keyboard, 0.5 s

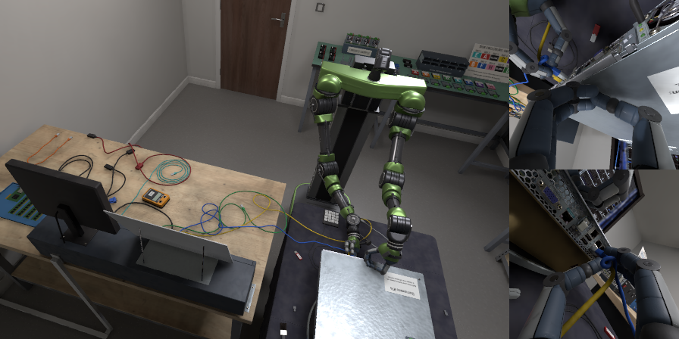R 554 1217 681, -43 -39 -81, -34 -77 55, 4, tips 0 6 135, 12 22 147, -12 32 147. L 599 1167 613, -48 88 -8, 46 17 -87, 0, tips 0 5 128, 12 -4 126, -12 -4 130. Base. Camera 2107, 6 70 71, 100 -8 0

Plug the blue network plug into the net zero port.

R> d5 r7 w3 i10 e6 l2 x4
